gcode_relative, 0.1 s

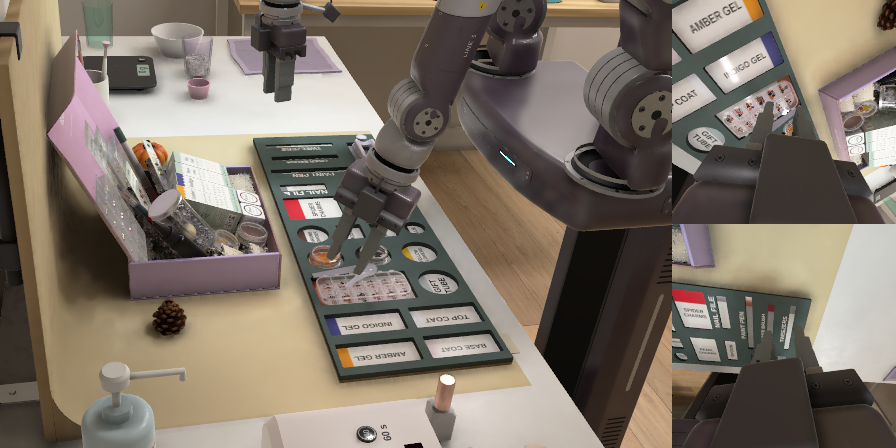R 418 -271 129, -1 -1 -100, 30 -96 0, 30. L 399 146 68, 29 -3 -96, 78 -58 26, 30. Base. Camera 694 1006 674, -26 -81 -52, -96 25 9

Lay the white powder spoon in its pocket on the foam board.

T2 G91 G1 X0.5 Y0.5 Z0.5 A1.9 B2.0 C-3.1 S30.0
